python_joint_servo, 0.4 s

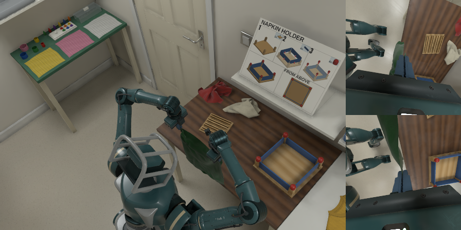R joints 137 42 -96 109 -52 95 -21, 351 -136 1087, 9 10 -99, 100 0 9, 2. L joints 130 37 -88 108 -57 105 -15, 352 135 1084, 10 6 -99, 99 1 10, 2. Torso joints 265. Base. Camera -169 -654 2369, 33 53 -78, 73 -67 -14
right.servo_j([2.391, 0.742, -1.680, 1.909, -0.899, 1.658, -0.367])
right.gripper.move(0.002)
left.servo_j([2.266, 0.648, -1.530, 1.888, -1.002, 1.840, -0.254])
left.gripper.move(0.002)
torso.move(0.265)
base.move(0.000, 0.000, 0.000)

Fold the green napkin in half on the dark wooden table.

left.servo_j([2.265, 0.648, -1.530, 1.888, -1.002, 1.840, -0.255])
left.gripper.move(0.000)
